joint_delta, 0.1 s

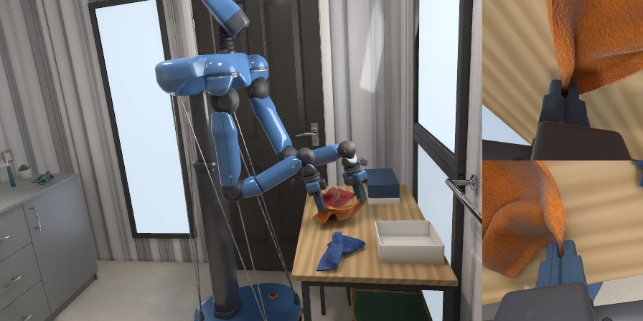R joints -20 -7 123 -4 -103 16, 410 -113 96, 23 1 -97, 5 -100 1, 4. L joints -27 22 87 -7 -96 -105, 563 4 95, 24 2 -97, -74 65 -17, 4. Torso joints 708. Base. Camera 639 -1604 712, -34 91 -25, 94 32 -11

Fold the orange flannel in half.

R499489538493506420499 L502482555482490501499 B500500500
